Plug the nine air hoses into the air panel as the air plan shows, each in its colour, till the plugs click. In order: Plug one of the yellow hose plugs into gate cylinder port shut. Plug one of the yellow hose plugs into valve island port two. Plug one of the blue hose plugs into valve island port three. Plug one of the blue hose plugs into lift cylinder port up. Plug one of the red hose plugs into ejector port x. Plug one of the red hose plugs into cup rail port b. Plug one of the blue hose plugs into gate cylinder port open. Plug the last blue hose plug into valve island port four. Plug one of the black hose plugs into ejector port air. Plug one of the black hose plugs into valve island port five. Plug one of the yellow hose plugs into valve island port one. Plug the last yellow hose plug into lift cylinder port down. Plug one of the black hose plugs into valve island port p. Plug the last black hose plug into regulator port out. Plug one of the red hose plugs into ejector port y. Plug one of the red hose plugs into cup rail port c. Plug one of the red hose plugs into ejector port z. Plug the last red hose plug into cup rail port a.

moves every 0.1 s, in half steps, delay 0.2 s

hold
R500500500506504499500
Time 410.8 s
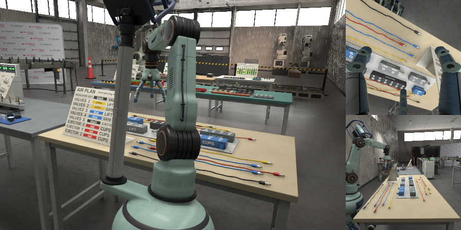C515 R476562547500600500412500548142t500418647i571541647m429541647e510488468

R500500497513510499500
R500500497514510501500
hold
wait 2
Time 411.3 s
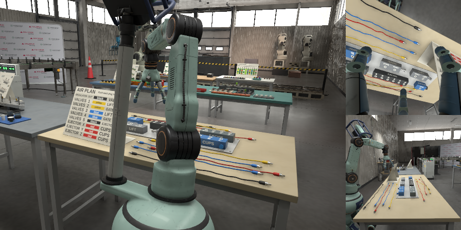C515 R476562547500600508415496552142t500418647i571541647m429541647e511487464

hold
hold
B499502500
B497505501
B495509501
B493512501
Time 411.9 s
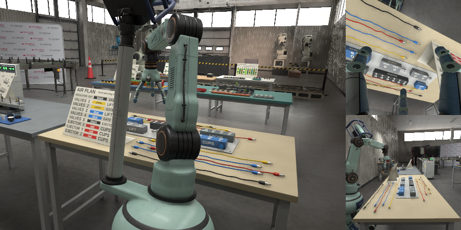C515 R476562547500600508415496552142t500418647i571541647m429541647e510487464

B490515501
B488518502
B487521502
B486524503
B484526503
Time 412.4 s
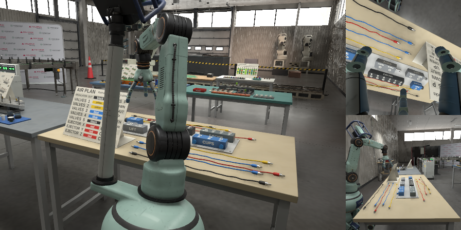C515 R465562546500600508415496552142t500418647i571541647m429541647e500487463

B482529503
B481531503
B480533503
B479535504
B478536504
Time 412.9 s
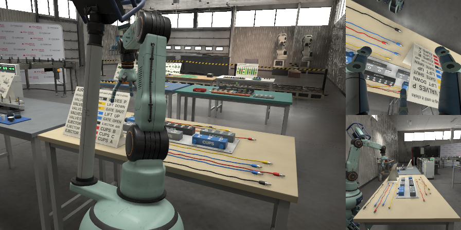C515 R447562545500600508414496551142t500418647i571541647m429541647e485487462

B478537504
B477538504
B476539504
B476539504
B476539504
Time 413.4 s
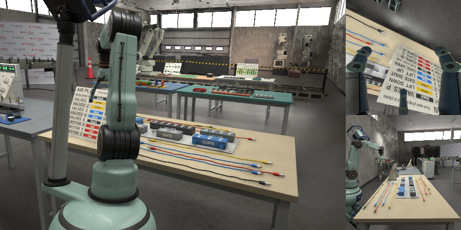C515 R419562543500600508413496549142t500418647i571541647m429541647e456487460

B477538504
B477537504
B477537504
B478536504
B479535503
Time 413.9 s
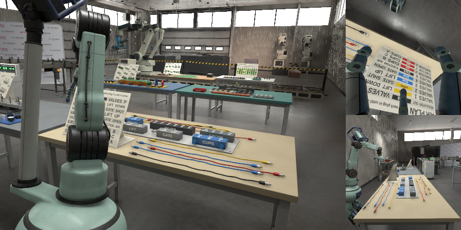C515 R393562540500600508412496548142t500418647i571541647m429541647e432487458

B480533503
B481530503
B483528503
B485525503
B486522503
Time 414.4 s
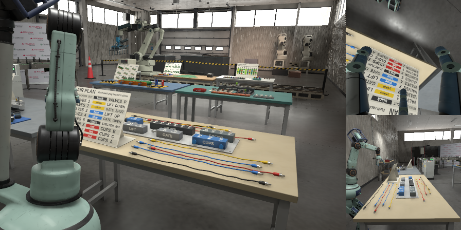C515 R371562537500600508412496547142t500418647i571541647m429541647e411487456

B487520502
B489518502
B491515501
B494511501
B496508501
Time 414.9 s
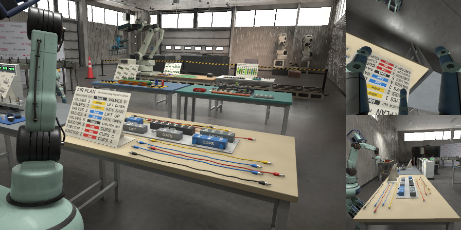C515 R358562535500600508411496546142t500418647i571541647m429541647e398487454

B497504501
hold
hold
hold
hold
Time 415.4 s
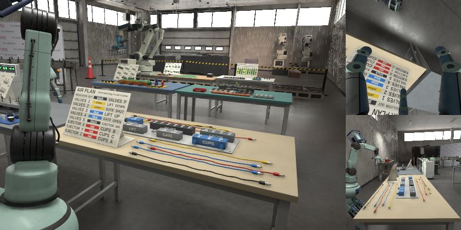C515 R355562535499600508411496546142t500418647i571541647m429541647e396487454

hold
hold
hold
R520488502514512501500
R543478506530524500500
R554472504540532497500
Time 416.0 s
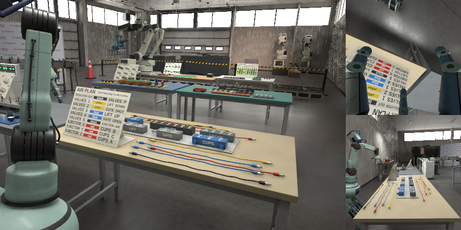C515 R356562535500600509412495547142t500418647i571541647m429541647e397487452

R554472507544536495500
R555476510540532492500
R557480509533526492500
R551494508519516494500
R537510507
